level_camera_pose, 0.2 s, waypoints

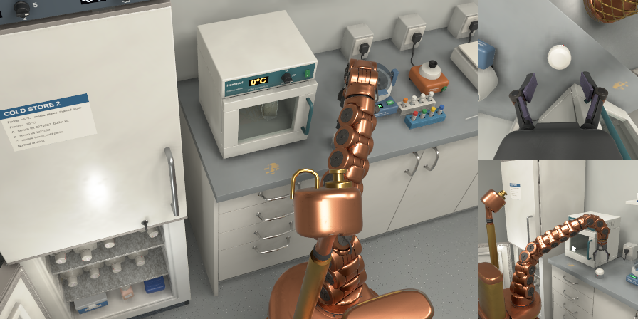R 436 1432 1358, 0 100 1, -59 0 -81, 78. Camera 1875, 2 78 63, 100 -3 0
R609858590500600501441500419078

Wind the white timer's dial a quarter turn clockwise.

R609856590500600500442500418078
